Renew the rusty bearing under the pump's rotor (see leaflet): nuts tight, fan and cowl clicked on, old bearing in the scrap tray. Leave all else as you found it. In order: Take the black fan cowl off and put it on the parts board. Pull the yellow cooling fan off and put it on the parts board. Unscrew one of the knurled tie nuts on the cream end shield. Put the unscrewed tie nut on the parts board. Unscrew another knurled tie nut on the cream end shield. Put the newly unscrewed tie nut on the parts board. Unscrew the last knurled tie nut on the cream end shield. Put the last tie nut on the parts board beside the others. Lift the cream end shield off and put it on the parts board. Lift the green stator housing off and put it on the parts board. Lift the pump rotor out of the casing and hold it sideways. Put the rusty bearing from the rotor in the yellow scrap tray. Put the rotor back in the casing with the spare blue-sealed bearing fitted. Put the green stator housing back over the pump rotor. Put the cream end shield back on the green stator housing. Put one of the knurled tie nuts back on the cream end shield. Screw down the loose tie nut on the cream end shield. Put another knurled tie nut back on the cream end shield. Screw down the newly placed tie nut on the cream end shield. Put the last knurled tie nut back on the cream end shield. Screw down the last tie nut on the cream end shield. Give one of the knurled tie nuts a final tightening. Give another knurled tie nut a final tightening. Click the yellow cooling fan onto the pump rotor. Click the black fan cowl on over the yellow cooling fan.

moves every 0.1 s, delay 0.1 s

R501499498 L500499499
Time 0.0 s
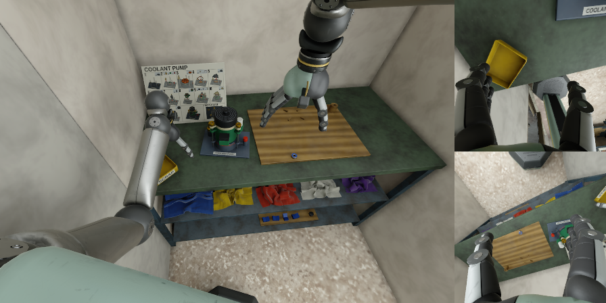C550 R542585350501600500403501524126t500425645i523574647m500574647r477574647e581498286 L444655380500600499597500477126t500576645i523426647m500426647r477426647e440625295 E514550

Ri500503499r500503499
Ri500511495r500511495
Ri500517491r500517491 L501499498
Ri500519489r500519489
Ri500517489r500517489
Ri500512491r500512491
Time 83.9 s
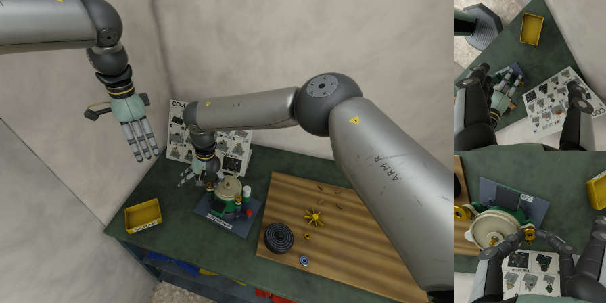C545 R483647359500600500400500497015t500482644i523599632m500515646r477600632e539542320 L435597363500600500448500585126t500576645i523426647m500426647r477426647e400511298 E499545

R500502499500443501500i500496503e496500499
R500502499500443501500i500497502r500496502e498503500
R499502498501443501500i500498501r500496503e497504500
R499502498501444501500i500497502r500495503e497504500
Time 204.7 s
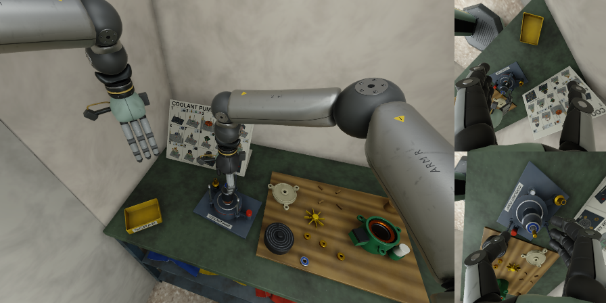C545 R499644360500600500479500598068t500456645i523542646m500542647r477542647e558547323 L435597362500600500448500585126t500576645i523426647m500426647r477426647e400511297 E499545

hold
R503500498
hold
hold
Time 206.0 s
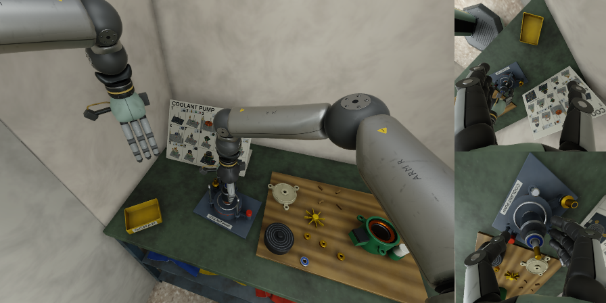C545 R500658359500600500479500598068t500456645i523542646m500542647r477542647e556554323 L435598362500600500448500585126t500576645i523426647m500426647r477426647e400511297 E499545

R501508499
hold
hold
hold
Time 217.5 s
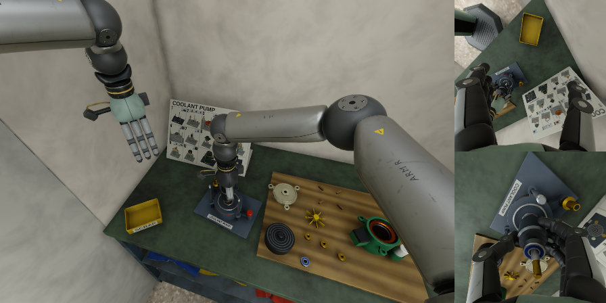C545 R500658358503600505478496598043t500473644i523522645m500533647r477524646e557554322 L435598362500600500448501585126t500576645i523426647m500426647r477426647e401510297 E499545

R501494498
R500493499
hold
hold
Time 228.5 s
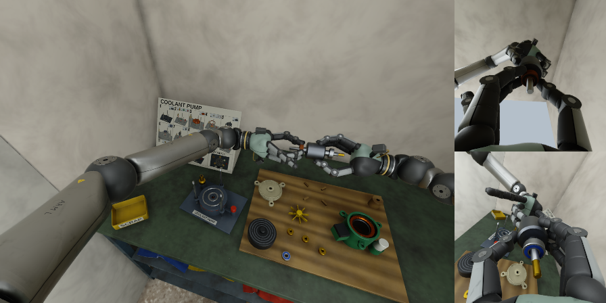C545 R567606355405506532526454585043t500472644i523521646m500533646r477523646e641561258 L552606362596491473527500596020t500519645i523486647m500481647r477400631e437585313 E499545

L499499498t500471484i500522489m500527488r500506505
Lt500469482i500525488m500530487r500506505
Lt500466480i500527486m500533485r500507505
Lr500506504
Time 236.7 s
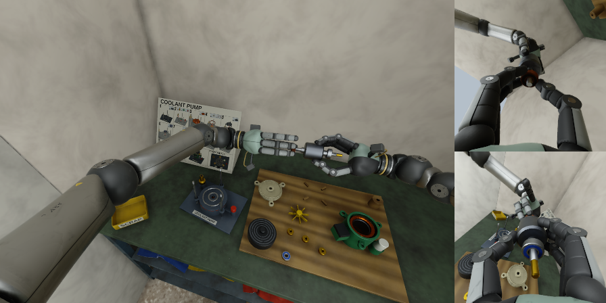C545 R566606355405505531525455586043t500472645i523520645m500532646r477523646e641561258 L547607364596490473527561575019t500517644i523486646m500480647r477423645e437586313 E499545

L492498497548495486500
L493499498531497491500
L495499499512499497500
hold
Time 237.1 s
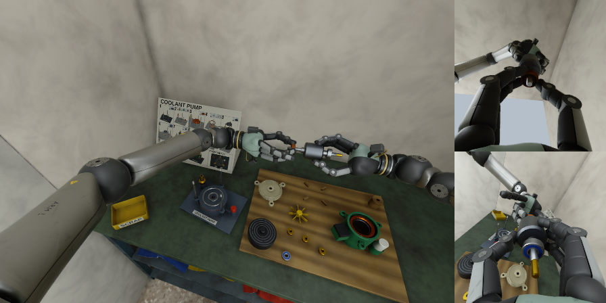C545 R566606355405505531525454585043t500472645i523520645m500532646r477523646e641561258 L546606364596490473528503596019t500517644i523486646m500480647r477423645e434585313 E499545

L495500500501499500500
hold
hold
L494499499522498494500
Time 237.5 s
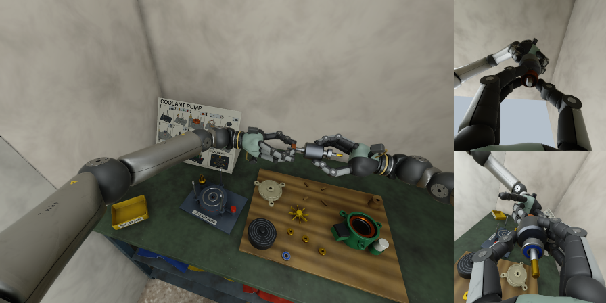C545 R566606355405505531525454585043t500472645i523520645m500532646r477523646e641561258 L546606364596491473527501596019t500517644i523486646m500480647r477423645e433585313 E499545

L493499498544495487500
L493500497553494485500t500468482m500535482
L493501498546495487500
L494500500510499497500
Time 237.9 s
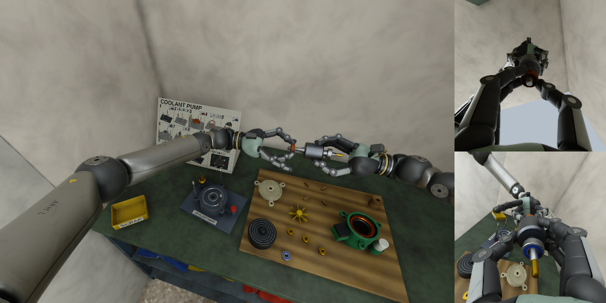C545 R566606355405505531525454585043t500472645i523520645m500532646r477523646e641561258 L546606363596491473519450585019t500517644i523486646m500480647r477423645e432584313 E499545

L494499502471502509500
L494499503452504515500
L494499504448505515500
L495500504447505516500
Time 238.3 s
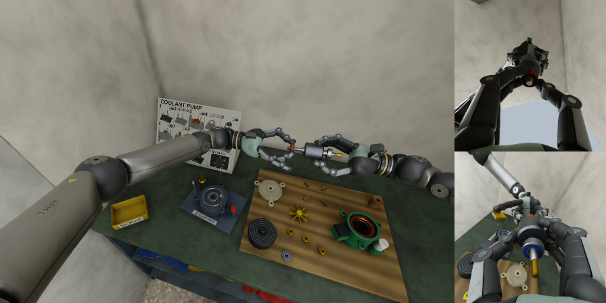C545 R566606355405505531525455586043t500472645i523521646m500532646r477523646e641561258 L545606363596491473524471593019t500517644i523487646m500480647r477423645e432584313 E499545

L495500503448505516500
L495501502447505516500
L494501501455504514500
L494500500491500503500
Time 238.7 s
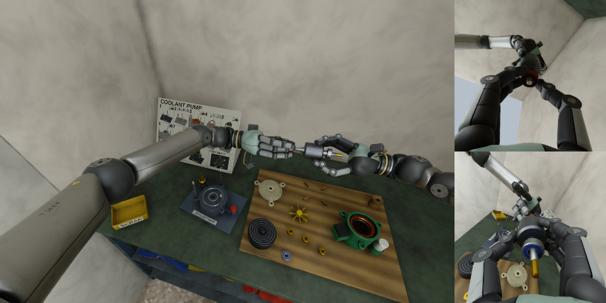C545 R566606355405505531525455586043t500472645i523521646m500532646r477523646e641561258 L546607365596490473528551581019t500517644i523487646m500480647r477423645e436586313 E499545

L493498499530497492500
L492498498548495486500
L492498497552494485500
R503497498 L493499497553494484500
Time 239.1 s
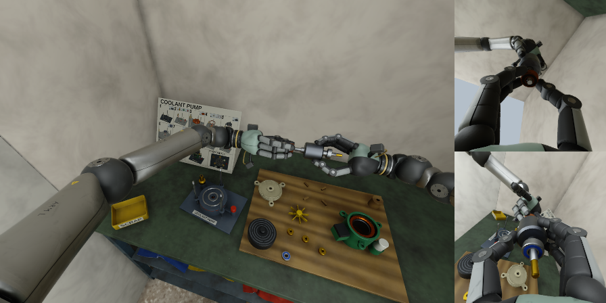C545 R566606355405505531525454585043t500472645i523520646m500532646r477523646e641561258 L545606364596491473529529591019t500517644i523486646m500481647r477423645e434586313 E499545

L493499498553495485500
L493500498553495485500
L493500498546495486500
L493500500509498497500
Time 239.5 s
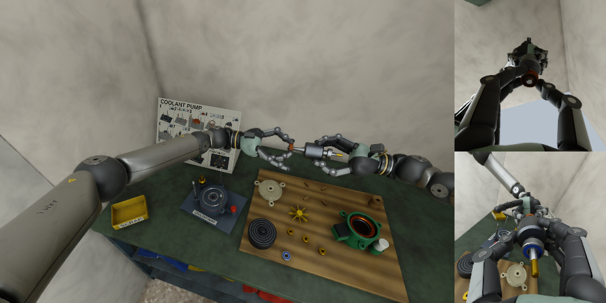C545 R566606356405505531525454585043t500472645i523520646m500532646r477523646e641561258 L545606363596491472519450584019t500517644i523486646m500481647r477423645e432584313 E499545

L494499502471502509500
L494499503453504515500
L494499503449505516500
L494500503447505516500
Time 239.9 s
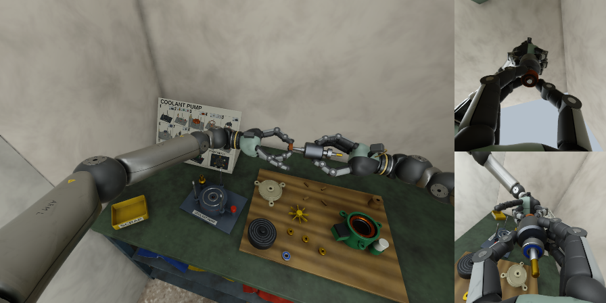C545 R566606356405505531525455585043t500472645i523521646m500532646r477523646e641561258 L544606364596491473524471593019t500517644i523487646m500481647r477423645e432585313 E499545

L495501503447505516500
L494501503448504516500
L494501502454504514500e507499500
L493500500490501503500e501498501
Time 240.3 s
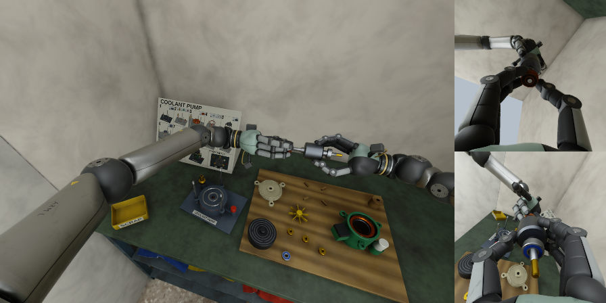C545 R566606355405506531525455586043t500472645i523521646m500532646r477523646e641561258 L544607365596491473528550582019t500517644i523487646m500481647r477423645e435586313 E499545

L493498499529497492500e496496501
L492498498548495486500
L492498497552494485500
L492499497553494485500
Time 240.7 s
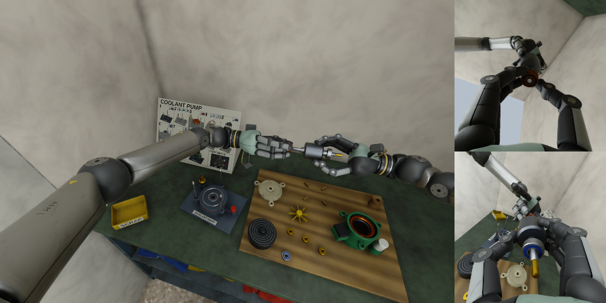C545 R566606355405505531525454585043t500472645i523520646m500532646r477523646e641561258 L544607365596491473529529591019t500517644i523487646m500481647r477423645e433585313 E499545

L493500498554494484500
L493500498554495484500
L493500498545495487500
L493500500510498497500
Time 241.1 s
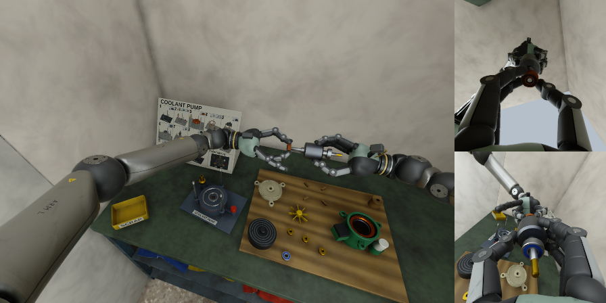C545 R566606356405505531525454585043t500472645i523520646m500532646r477523646e641562258 L543607364596491473519450584019t500517644i523486646m500481647r477423645e431584314 E499545

L493499502471502509500
L493499503452505515500
L494499504448505516500
L494500504447504516500
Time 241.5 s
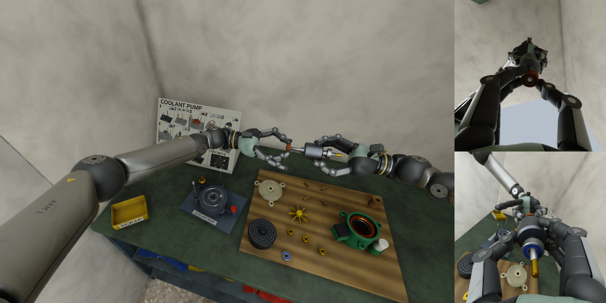C545 R565606355405505531525455586043t500472645i523521646m500532646r477523646e641561258 L543607364596491473524471593019t500517644i523487646m500481647r477423645e431584313 E499545

L494501503448504516500
L494501503448505516500
L494501502454505514500
L493500500491501503500
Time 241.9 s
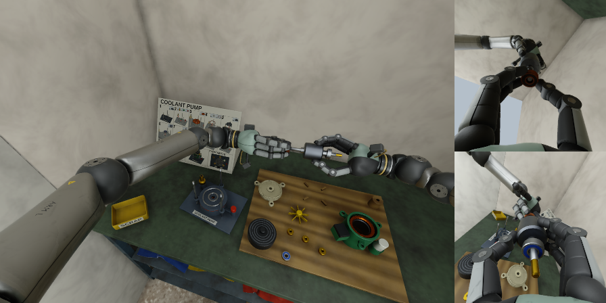C545 R565606355405506531525455586043t500472645i523521646m500532646r477523646e641562258 L543607365596491473528550582019t500517644i523487646m500481647r477423645e433585313 E499545

L493499499530497491500
L492498498548495486500
L492498497548495486500
L492499498531496491500
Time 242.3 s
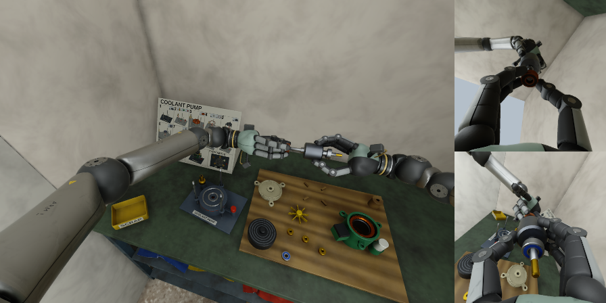C545 R565606355405505531525455585043t500472645i523520646m500532646r477523646e641561258 L542607365596491473529528591019t500517644i523487646m500481647r477423645e432585313 E499545

hold
hold
L494499501501500500500
hold
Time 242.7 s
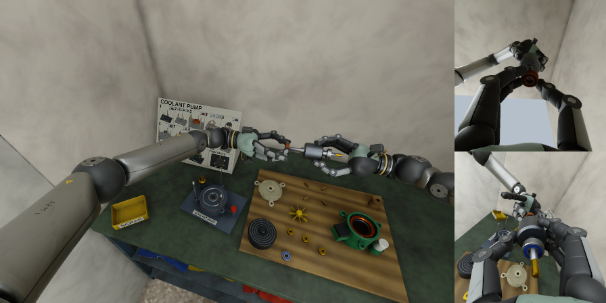C545 R565606355405506531525454585043t500472645i523520646m500532646r477523646e641561259 L542607365596491473527501596019t500517644i523487646m500481647r477423645e431585313 E499545

hold
L493500499522497494500
L493500498544495487500
L493500498552494485500
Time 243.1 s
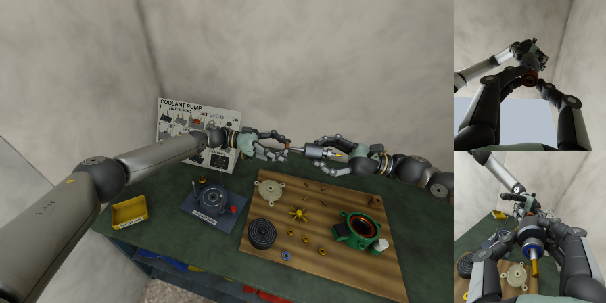C545 R565606355405505531525454585043t500472645i523520646m500532646r477523646e641561258 L542607364596491473526487596019t500517644i523487646m500481647r477423645e430584313 E499545

L493500498546495487500
L494500500510499497500
L494499502471502509500
L495499503452504515500
